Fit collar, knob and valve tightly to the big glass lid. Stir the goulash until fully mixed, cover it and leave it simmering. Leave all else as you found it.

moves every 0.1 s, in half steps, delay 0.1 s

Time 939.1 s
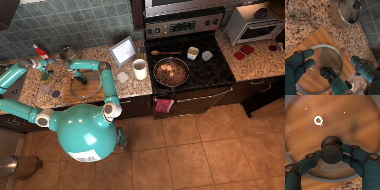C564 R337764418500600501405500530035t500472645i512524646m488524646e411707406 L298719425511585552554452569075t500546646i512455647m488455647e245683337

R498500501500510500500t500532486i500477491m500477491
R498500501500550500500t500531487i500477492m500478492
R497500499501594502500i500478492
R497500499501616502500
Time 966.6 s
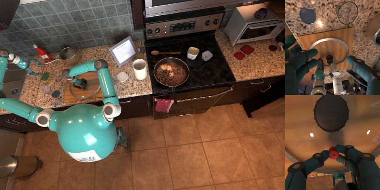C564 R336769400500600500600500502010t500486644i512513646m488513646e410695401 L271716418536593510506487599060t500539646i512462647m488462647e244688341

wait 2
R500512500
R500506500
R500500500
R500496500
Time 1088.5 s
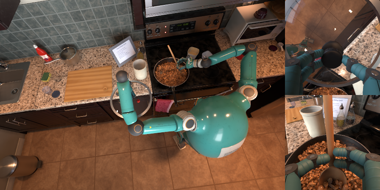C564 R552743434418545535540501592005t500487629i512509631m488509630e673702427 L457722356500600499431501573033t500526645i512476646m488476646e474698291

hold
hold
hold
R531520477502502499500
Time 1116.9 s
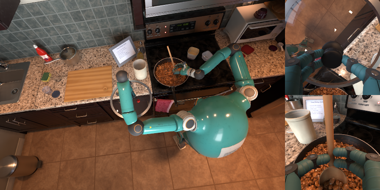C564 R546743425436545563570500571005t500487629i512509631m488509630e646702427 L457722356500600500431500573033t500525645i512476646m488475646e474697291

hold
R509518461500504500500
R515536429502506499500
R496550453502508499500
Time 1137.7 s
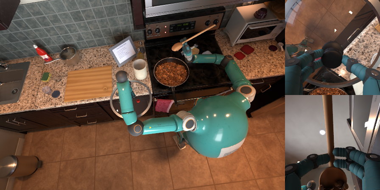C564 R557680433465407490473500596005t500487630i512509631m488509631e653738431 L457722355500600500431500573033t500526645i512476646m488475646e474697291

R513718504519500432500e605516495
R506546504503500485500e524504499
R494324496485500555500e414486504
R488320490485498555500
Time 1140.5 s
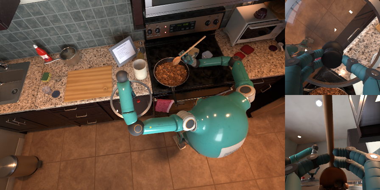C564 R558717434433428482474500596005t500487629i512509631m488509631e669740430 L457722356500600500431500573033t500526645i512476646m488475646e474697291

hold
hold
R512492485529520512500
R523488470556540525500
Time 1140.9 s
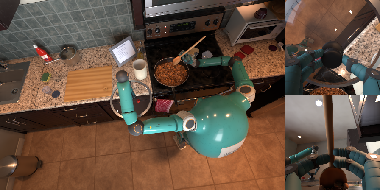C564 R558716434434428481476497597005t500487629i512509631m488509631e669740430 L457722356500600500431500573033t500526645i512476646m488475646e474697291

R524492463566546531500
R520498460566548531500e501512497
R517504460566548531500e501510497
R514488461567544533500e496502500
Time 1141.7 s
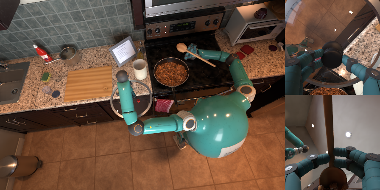C564 R565686421461429442552431550005t500487629i512509631m488509631e662734432 L458722356500600500431500573033t500526645i512476646m488475646e474698291

R503542501488500490500
R507672501459502460500
R509714500449500450500e586600483
R504542498488500490500e518514495
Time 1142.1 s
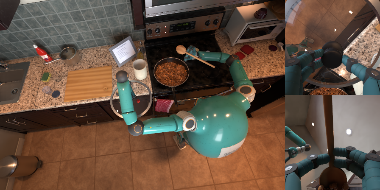C564 R565708421448427455540433563005t500487630i512509631m488509630e668742430 L458722356500600499431501573033t500526645i512476646m488475646e474698291

R496334500537500537500e435420513
R493300499547498543500e416400512
R497404499523500522500e454450503
R504540503489500492500e518522500
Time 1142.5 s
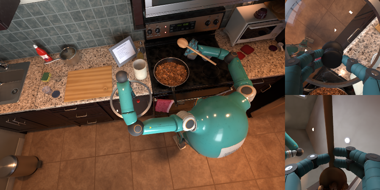C564 R564679421465430438555431547005t500487630i512509631m488509630e656728432 L457722355500600500431500573033t500526645i512476646m488475646e474697291

R507672501460500462500e575586493
R508714498452500451500e587602485
R504540498490500489500e521520496
R496334500537500537500e437422512
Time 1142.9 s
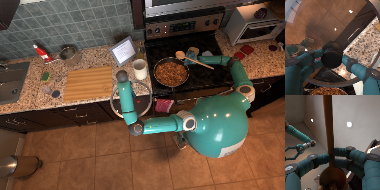C564 R565706422450427454541433562005t500487630i512509631m488509630e667741431 L458722356500600499431501573033t500526645i512476646m488475646e474698291

R494300496545500544500e418400511
R498404496523500522500
R504542503491500491500
R508670503460500462500
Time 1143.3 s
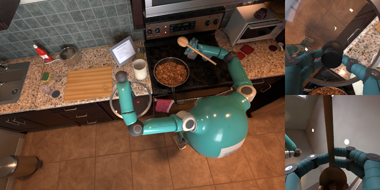C564 R564680420464429439554431548005t500487630i512509631m488509630e656728432 L457722355500600500431500573033t500526645i512476646m488475646e474697291

R509730500446502447500e592608482
R506656495463500463500e559562483
R502552495
hold
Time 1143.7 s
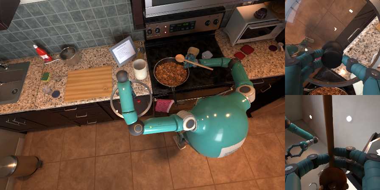C564 R565716421444428460535435567005t500487630i512509631m488509630e670745429 L458721356500600500431500573033t500526645i512476646m488475646e474697291

hold
hold
hold
hold
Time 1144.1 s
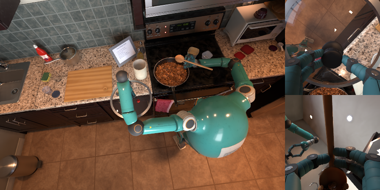C564 R565716421443428460535435567005t500487630i512509631m488509631e670745429 L457722356500600500431500573033t500526645i512476646m488475646e474697291

hold
hold
R496452506474480502500
R491410514447460502500
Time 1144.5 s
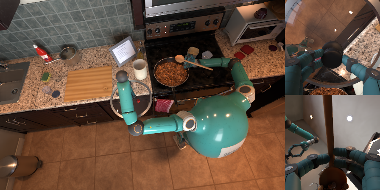C564 R564715421444427461534437570005t500487630i512509631m488509630e670745429 L457722356500600500431500573033t500526645i512476646m488475646e474697291

R484408522437452503500
R480428531437452503500
R475452540437454503500
R471462540441456508500e445514499
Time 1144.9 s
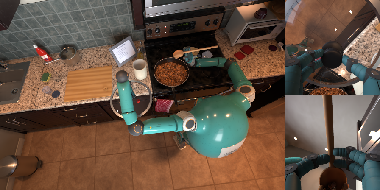C564 R561697427457412481504477597005t500487630i512509631m488509630e662745430 L457722356500600500431500573033t500526645i512476646m488475646e474697291

R463428524461470525500e413500497
R456378502483490540500e376478490
R453354493492500549500e353456477
R453352493494502550500e345436461
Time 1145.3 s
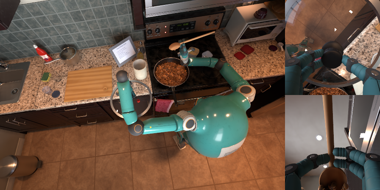C564 R553677432481402497487499599005t500487630i512509631m488509631e643744429 L457722356500600500431500573033t500526645i512476646m488475646e474698291

R466394495496500536500e386444462
R487452496497500515500
R515532503499502489500
R539602505504502464500
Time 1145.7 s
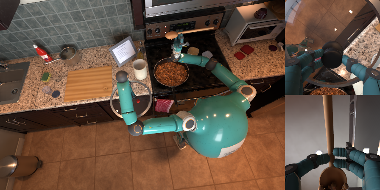C564 R548662431498400499488500599005t500487630i512509631m488509631e623736423 L457722355500600500431500573033t500526645i512476646m488475646e474698291

R551646507506502450500
R553656507507500447500e661548525
R532598501505500466500
R494476496502500508500
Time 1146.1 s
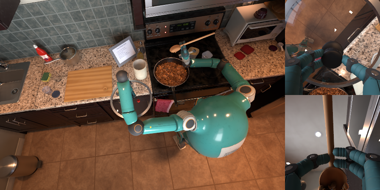C564 R557690433466406497488501599005t500487630i512509631m488509631e652747429 L458722356500600500431500573033t500526645i512476646m488475646e474697291

R461384493498500539500
R448352491496500549500e347444473
R454362494494500546500e353430459
R478414496495500530500e408450466
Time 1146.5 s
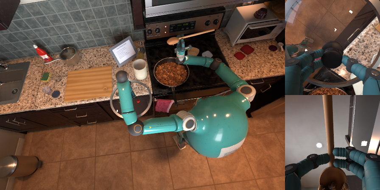C564 R548663431497400498488499599005t500487630i512509631m488509631e623736424 L457722356500600499431501573033t500526645i512476646m488475646e474698291

R499480498496500506500
R523564506501500479500
R542624508505500457500
R551654507507500447500
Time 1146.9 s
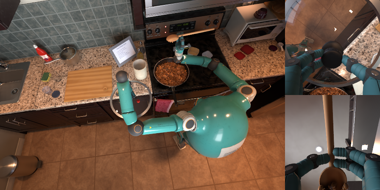C564 R550669431491400499488500599005t500487630i512509631m488509631e625738424 L457722356500600500431500573033t500526645i512476646m488475646e474697291

R551646503506500450500e650538520
R520552499502500483500
R478430496498500523500
R451360492497500547500
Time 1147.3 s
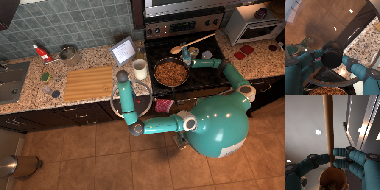C564 R555683432474403497488500599005t500487630i512509631m488509631e645746429 L458722356500600500431500573033t500526645i512476646m488475646e474697291

R449350493494500550500
R463380494494500541500
R485438497
R508514503500500496500e518504509
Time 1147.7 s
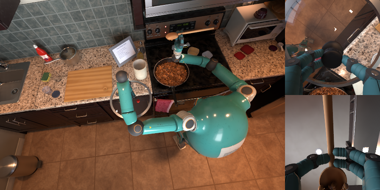C564 R547659431501400499488499599005t500487630i512509631m488509631e619735422 L457722355500600500431500573033t500526645i512476646m488475646e474697291

R533590508502500470500e600546536
R547640507505500453500e650566542
R554654504507500449500e660554528
R547636503506500454500e635534514
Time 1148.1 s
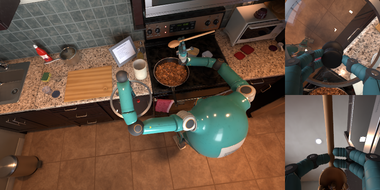C564 R554681432477403497488500599005t500487630i512509631m488509631e638743428 L457722356500600499431500573033t500526645i512476646m488475646e474697291

R525572501504500473500
R506522499
R499498498
hold
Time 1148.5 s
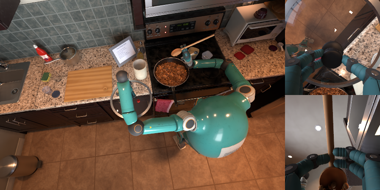C564 R558694432461408495488500599005t500487630i512509631m488509631e656748429 L457722356500600500431500573033t500526645i512476646m488475646e474698291

hold
hold
hold
hold
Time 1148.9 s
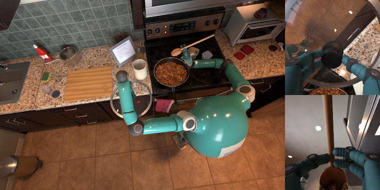C564 R558694432461408495488500599005t500487630i512509631m488509631e656748429 L457722356500600500431500573033t500526645i512476646m488475646e474698291

hold
hold
R500536504503492480500
R500576509508484460500
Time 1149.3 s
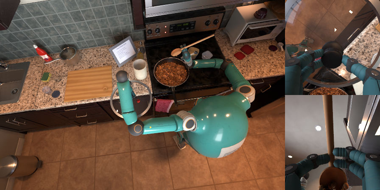C564 R557697433456410493485500599005t500487630i512509631m488509631e658747430 L457722356500600500431500573033t500526645i512476646m488475646e474698291

R507596510509482452500
R506592508509484452500e555464501
R494566505509490457500e537454501
R478536505512496458500
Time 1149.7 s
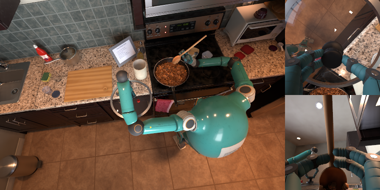C564 R558715434432429482475500597005t500487630i512509631m488509631e668742430 L458722356500600500431500573033t500526645i512476646m488475646e474698291

R466524504514500452500
R463526506514500448500
R462524501513500446500
R460524500515502445500
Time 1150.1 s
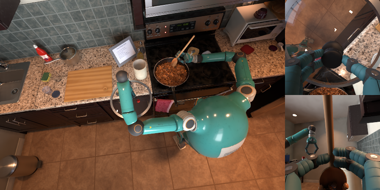C564 R549722435412459475473500596005t500487630i512509631m488509630e672729431 L457722356500600500431500573033t500526645i512476646m488475646e474697291

R459526499515504445500
R459526494512506444500
R458526492512506444500
R457526491513506446500
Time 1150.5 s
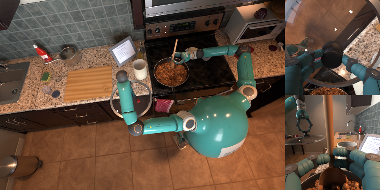C564 R538730433403506476476501597005t500487630i512509631m488509630e665704428 L457722356500600499431500573033t500526645i512476646m488475646e474697291

R464524491515512450500
R478524491516518453500
R496522493520522460500
R512520494524526468500
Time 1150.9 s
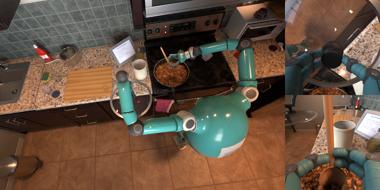C564 R533735432408538488486497599005t500487630i512509631m488509630e655687422 L457722356500600499431500573033t500526645i512476646m488475646e474697291

R527520495527528475500
R533518494529530483500
R538518496531530486500
R538520496532530488500
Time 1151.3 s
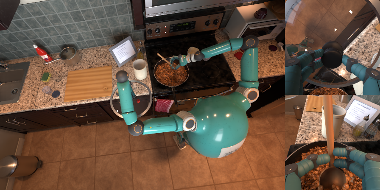C564 R540741432417553521508474596005t500487630i512509631m488509630e655675414 L457722356500600500431500573033t500526645i512476646m488475646e474697291

R537518497533532490500
R537520497532532492500
R535522498533532494500
R531528500531530495500
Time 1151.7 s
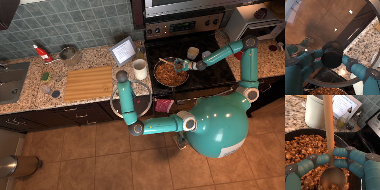C564 R547745432427549548525454585005t500487630i512509631m488509630e654676415 L457722356500600500431500573033t500526645i512476646m488475646e474697291

R515544499523520497500e437522505
R496560500513510500500e437536512
R480566501
R470558502
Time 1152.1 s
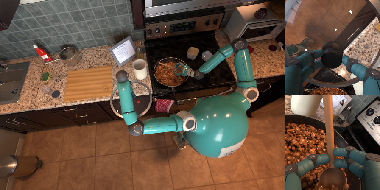C564 R548757432435542563534442574005t500487630i512509631m488509630e638683417 L457722356500600500431500573033t500526645i512476646m488475646e474697291

R454536501500502500500
R435512500
R428502499e443512485
R427502502e445514481
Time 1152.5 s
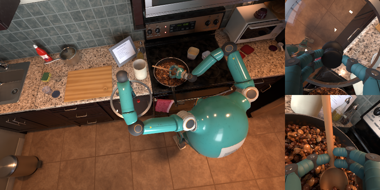C564 R535762432436543564534441573005t500487630i512509631m488509630e626689416 L457722356500600500431500573033t500526645i512476646m488475646e474697291

R427498502e448514482
R430494500e451514480
R435482500e459506478
R442464501e469492475
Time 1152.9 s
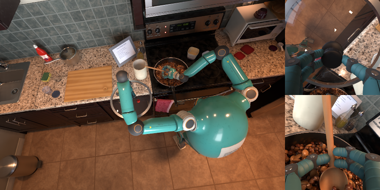C564 R521761432436543564534442574005t500487630i512509631m488509630e618691413 L457722356500600499431500573033t500526645i512476646m488475646e474698291

R453450500
R460442500
R466446500
R473454500
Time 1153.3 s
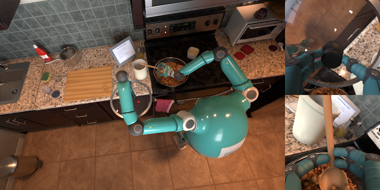C564 R510749432436542564535442574005t500487630i512509631m488509630e612687406 L457722356500600500431500573033t500526645i512476646m488475646e474698291

R487472500
hold
hold
hold
Ri500486490
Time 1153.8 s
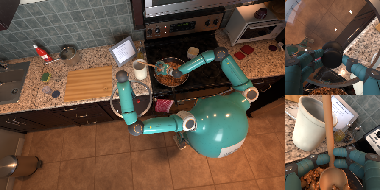C564 R508746432436542564535442574005t500487630i512509631m488509630e612686405 L457722356500600500431500573033t500526645i512476646m488475646e474698291

hold
hold
hold
hold
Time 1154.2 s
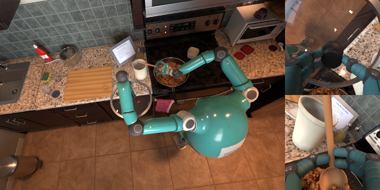C564 R508746432436542564535442574005t500487630i512509631m488509630e612686405 L457722356500600500431500573033t500526645i512476646m488475646e474698291

hold
R522500495487508514500
R547502491472518528500
R569502489460526541500e557510545
R580504486452530547500e569516550
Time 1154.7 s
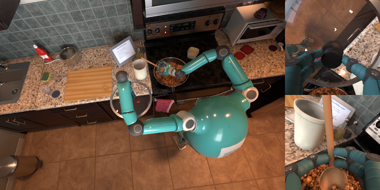C564 R517746431435542564552464577005t500487630i512509631m488509630e619687411 L457722356500600500431500573033t500526645i512476646m488475646e474698291

R585504486448532552500e577526553
R585506486448532552500e578536552
R583502486448532552500e577536544
R583504486448532552500e574544538
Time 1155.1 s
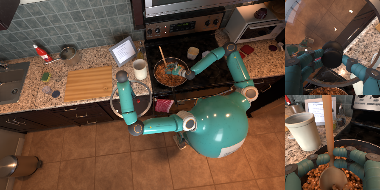C564 R535747428434542562573518565005t500487630i512509631m488509630e636694422 L457722356500600500431500573033t500526645i512476646m488475646e474697291

R579512488451532548500e573550537
R569520494456528541500e561550527
R544540507473516525500e540552520
R518558518489506510500e516550514
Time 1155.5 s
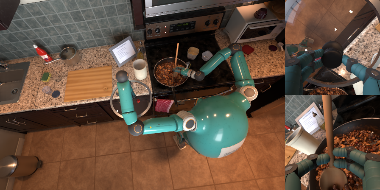C564 R549752427434542562572557539005t500487629i512509631m488509630e649705429 L458722356500600500431500573033t500526645i512476646m488475646e474698291

R506562529496502502500e507544510
R501548538e513534507
R503532555500500500500e523522506
R505512567e530504502
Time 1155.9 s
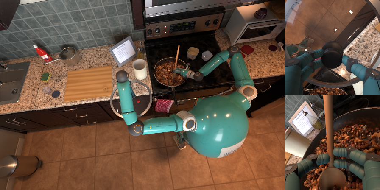C564 R550762433434543562572558538005t500487629i512509631m488509630e651711430 L457722356500600500431500573033t500526645i512476646m488475646e474697291

R506502573t500518487i500483490m500485492
R504498574
R504500572
R504496572e515498499
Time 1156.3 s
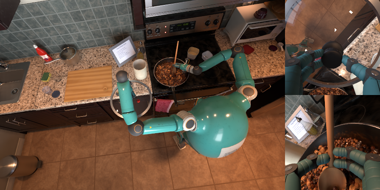C564 R551763450434543562572558538005t500487630i512509632m488509630e658712431 L457722356500600500431500573033t500526645i512476646m488475646e474697291

R504482565e514486497
R503464559e513478495
R502450548e512468492
R504442538t500519486i500484489m500484490e511462490
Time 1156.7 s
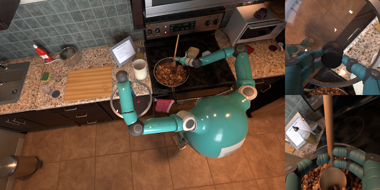C564 R551758464434543562572558538005t500487630i512509632m488509631e662710430 L457722356500600499431500573033t500526645i512476646m488475646e474698291

R503444532e506464490
R502458526e503472492
R502468517
hold
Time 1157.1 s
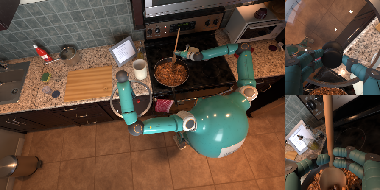C564 R552746470434542562572558538005t500487630i512509631m488509631e663702428 L457722356500600500431500573033t500526645i512476646m488475646e474697291

hold
hold
hold
hold
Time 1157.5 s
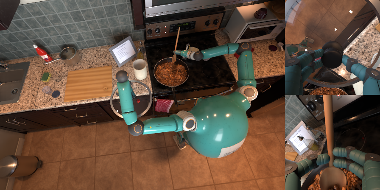C564 R552746471434542562572558538005t500487630i512509631m488509631e663701428 L457722356500600500431500573033t500526645i512476646m488475646e474697291

hold
R488494481509492491500
R475488461519482484500
R464482444527474477500
